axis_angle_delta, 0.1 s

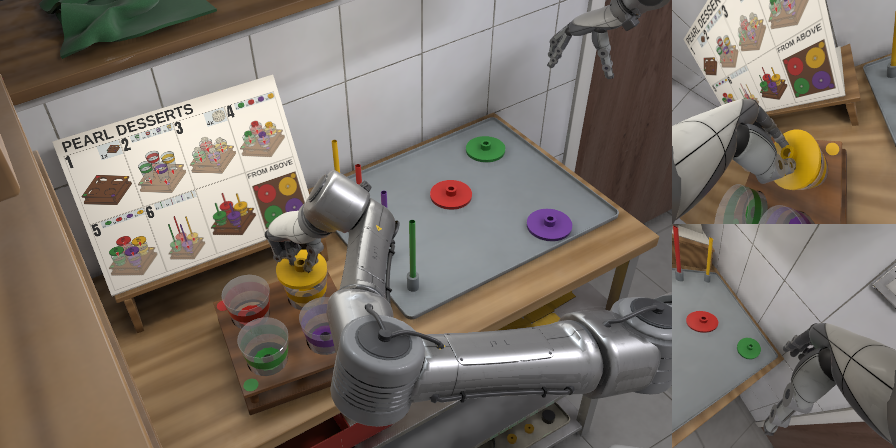R 675 -272 246, 0 0 -100, 94 34 0, 104, tips 9 -10 133, 25 112 135, 6 113 135, -11 113 131. L 631 472 155, 0 0 -100, -91 -42 0, 8, tips 16 -33 134, 17 -67 135, 7 -49 68, -11 -46 60. Base. Camera -228 864 1112, 64 -36 -68, -55 -83 -8

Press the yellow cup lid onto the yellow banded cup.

right position: 0.0 0.0 0.0; ring: 0.0 0.0 0.0
left position: 0.0 0.0 0.0; gripper: 0.0; thumb: 0.1 -1.3 -0.4; index: 0.2 1.3 -0.4; middle: 0.0 0.1 0.1; ring: 0.0 0.1 0.1
base: 0.0 0.0 0.0
